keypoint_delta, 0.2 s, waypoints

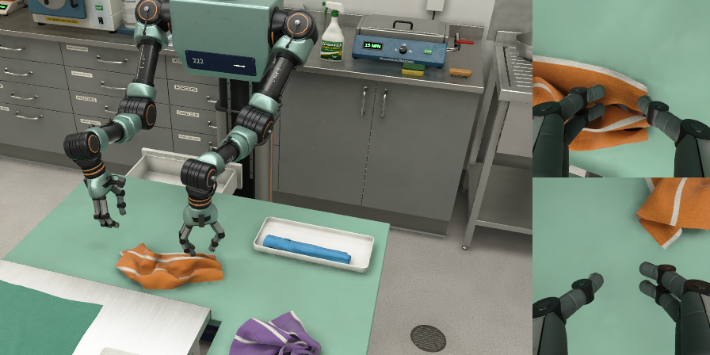R -410 964 1265, 26 96 -3, -28 5 -96, 40, tips 0 -29 146, 12 28 146, -12 28 147. L -163 991 1168, -2 100 0, 98 2 18, 35, tips 0 27 146, 12 -26 146, -12 -26 147. Base. Camera 1884, 1 55 84, 100 -1 0

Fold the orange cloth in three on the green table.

R500500500501500505499500496t500499500i500500500m500500500 L499509501506500498497501497t500500500i500500500m500500500 B500500500
